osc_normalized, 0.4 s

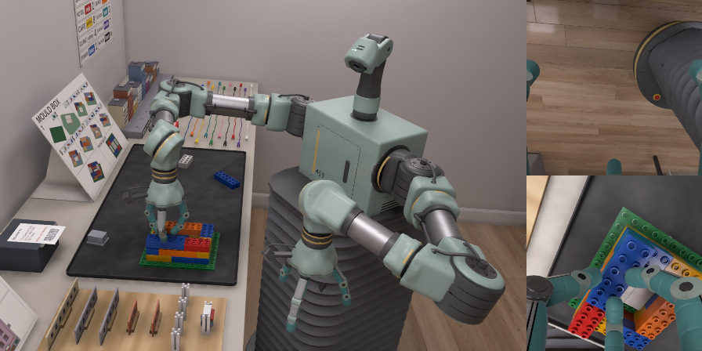R 507 -142 94, 3 5 -100, -56 -83 -6, 26, tips 0 -22 145, 18 10 145, -18 11 145. L 372 257 133, 0 0 -100, 0 -100 0, 142, tips 0 82 147, 71 -41 147, -71 -41 147. Base. Camera 926 828 843, -52 -71 -48, -83 55 8

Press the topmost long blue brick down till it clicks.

[0.013, 0.018, -0.112, 0.014, -0.012, 0.000, 0.71, 0.000, 0.026, -0.009, -0.038, -0.026, -0.014, 0.034, -0.017, -0.009, 0.000, 0.000, 0.000, 0.000, 0.000, 0.000, -1.00, 0.000, 0.000, 0.000, 0.000, 0.000, 0.000, 0.000, 0.000, 0.000, 0.000, 0.000, 0.000]
